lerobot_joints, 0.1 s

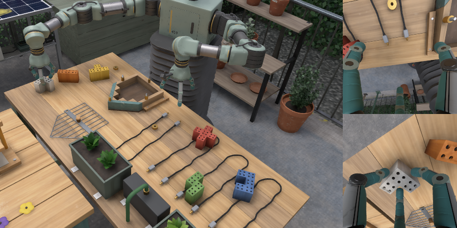R joints 89 46 -95 40 -118 103 42, 594 -517 62, 0 0 -100, -18 98 0, 51, tips 0 -33 147, 30 17 146, -30 17 146. L joints 101 36 -93 114 -116 108 -47, 441 143 151, 0 0 -100, 0 -100 0, 142, tips 0 82 147, 71 -41 147, -71 -41 147. Torso joints 287. Base. Camera 1530 559 1053, -69 -28 -67, -44 90 8
{"right_j1.pos": 88.6, "right_j2.pos": 45.8, "right_j3.pos": -95.0, "right_j4.pos": 40.1, "right_j5.pos": -118.1, "right_j6.pos": 102.7, "right_j7.pos": 41.7, "right_grip.pos": 36, "right_thumb_x.pos": 0.0, "right_thumb_y.pos": -32.9, "right_thumb_z.pos": 146.8, "right_index_x.pos": 29.6, "right_index_y.pos": 17.0, "right_index_z.pos": 146.4, "right_middle_x.pos": -29.6, "right_middle_y.pos": 17.0, "right_middle_z.pos": 146.4, "left_j1.pos": 100.7, "left_j2.pos": 36.3, "left_j3.pos": -93.4, "left_j4.pos": 114.1, "left_j5.pos": -115.7, "left_j6.pos": 108.3, "left_j7.pos": -47.1, "left_grip.pos": 100, "left_thumb_x.pos": 0.0, "left_thumb_y.pos": 82.0, "left_thumb_z.pos": 146.6, "left_index_x.pos": 71.1, "left_index_y.pos": -41.0, "left_index_z.pos": 146.5, "left_middle_x.pos": -71.1, "left_middle_y.pos": -41.0, "left_middle_z.pos": 146.5, "t1.pos": 287.3, "forward.pos": 0.0, "left.pos": 0.0, "turn_left.pos": 0.0}

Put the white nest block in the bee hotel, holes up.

{"right_j1.pos": 88.2, "right_j2.pos": 45.8, "right_j3.pos": -94.8, "right_j4.pos": 40.2, "right_j5.pos": -118.0, "right_j6.pos": 102.2, "right_j7.pos": 42.0, "right_grip.pos": 31, "right_thumb_x.pos": 0.0, "right_thumb_y.pos": -27.9, "right_thumb_z.pos": 146.8, "right_index_x.pos": 25.6, "right_index_y.pos": 15.0, "right_index_z.pos": 146.4, "right_middle_x.pos": -25.6, "right_middle_y.pos": 15.0, "right_middle_z.pos": 146.4, "left_j1.pos": 100.7, "left_j2.pos": 36.3, "left_j3.pos": -93.4, "left_j4.pos": 114.1, "left_j5.pos": -115.7, "left_j6.pos": 108.3, "left_j7.pos": -47.1, "left_grip.pos": 100, "left_thumb_x.pos": 0.0, "left_thumb_y.pos": 82.0, "left_thumb_z.pos": 146.6, "left_index_x.pos": 71.1, "left_index_y.pos": -41.1, "left_index_z.pos": 146.5, "left_middle_x.pos": -71.1, "left_middle_y.pos": -41.0, "left_middle_z.pos": 146.5, "t1.pos": 287.3, "forward.pos": -0.1, "left.pos": 0.2, "turn_left.pos": 0.0}
